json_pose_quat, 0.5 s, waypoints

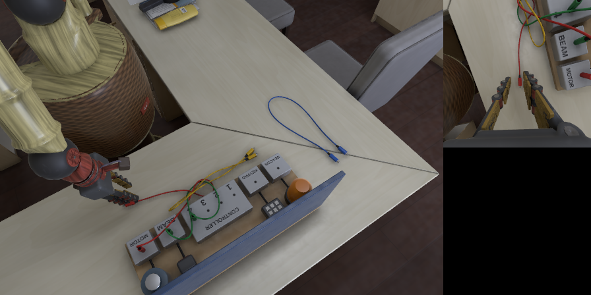R 278 -310 88, 9 16 -98, 52 -85 -9, 30. Base. Camera 634 -511 814, -16 47 -87, 97 24 -5
{"arm": {"position": [0.278, -0.310, 0.088], "rotation": [0.064, -0.959, -0.267, -0.067], "gripper": 0.030}, "base": [0.000, 0.000, 0.000]}

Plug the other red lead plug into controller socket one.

{"arm": {"position": [0.281, -0.313, 0.042], "rotation": [0.002, -0.939, -0.345, 0.002]}}
